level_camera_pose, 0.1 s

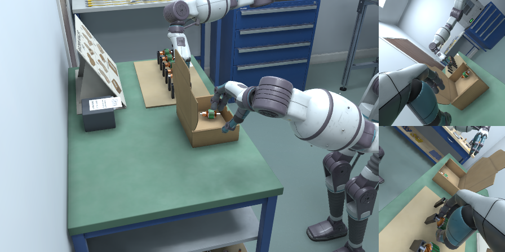R -47 703 1473, -18 98 12, 23 16 -96, 27, tips 22 40 151, 34 84 154, 8 90 154. L 96 606 977, -42 87 25, 24 37 -90, 62, tips 21 -17 153, 34 -99 154, 9 -99 154. Base. Camera 1656, 0 55 84, 100 0 0
R488676618482598512523516404027t500500500i500500500m500500500 L524651494458587525524537410062t500500500i500500500m500500500 B500500500

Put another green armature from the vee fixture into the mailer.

R488668618480598510522514404012t503524491i497487496m500480494 Li500501500
